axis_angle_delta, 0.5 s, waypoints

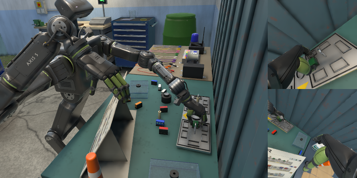R 378 -382 377, 0 0 -100, 100 0 0, 96, tips 15 -12 123, 21 106 124, 4 106 125, -13 107 122, -28 104 102. L 658 -31 38, 2 -1 -100, -100 4 -2, 19, tips 14 -30 124, 22 -64 125, 6 -64 124, -10 -43 56, -22 -42 51. Base. Camera 617 -826 660, -29 83 -48, 95 31 -5

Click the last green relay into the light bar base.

right position: 0.1 0.0 0.0; rotation: 0.04 0.99 -0.10 0.1
left position: -0.3 0.1 -2.6; rotation: 0.14 0.99 0.06 0.9; gripper: 0.5; thumb: 0.6 -3.8 -1.8; index: -0.2 2.0 -0.8; middle: -0.1 1.8 -0.8; ring: 0.0 0.0 0.0; little: 0.1 0.1 0.1
base: 0.0 0.0 0.0
